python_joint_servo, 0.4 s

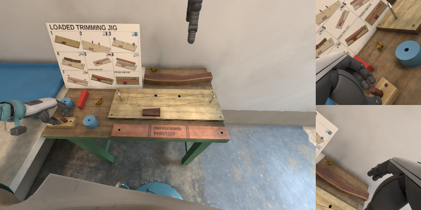R joints 128 16 -82 95 80 -96 78, 512 -15 356, 0 0 -100, 100 0 0, 96, tips 15 -12 123, 24 105 124, 6 106 125. L joints -17 35 44 129 59 -82 -11, 350 451 43, 0 0 -100, -99 12 0, 25, tips 15 -26 124, 24 -67 125, 6 -65 125. Torso joints 234. Base. Camera 170 12 488, 57 10 -82, 17 -99 0
right.servo_j([2.227, 0.273, -1.429, 1.651, 1.403, -1.675, 1.357])
right.gripper.move(0.096)
right.move_thumb(0.015, -0.012, 0.123)
right.move_index(0.024, 0.105, 0.124)
right.move_middle(0.006, 0.106, 0.125)
left.servo_j([-0.289, 0.608, 0.770, 2.244, 1.021, -1.428, -0.199])
left.gripper.move(0.025)
left.move_thumb(0.015, -0.026, 0.124)
left.move_index(0.024, -0.067, 0.125)
left.move_middle(0.006, -0.065, 0.125)
torso.move(0.234)
base.move(0.000, 0.000, 0.000)

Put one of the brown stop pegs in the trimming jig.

left.servo_j([-0.293, 0.598, 0.759, 2.236, 1.010, -1.413, -0.210])
left.gripper.move(0.012)
left.move_thumb(0.016, -0.032, 0.124)
left.move_index(0.024, -0.059, 0.125)
left.move_middle(0.006, -0.057, 0.125)
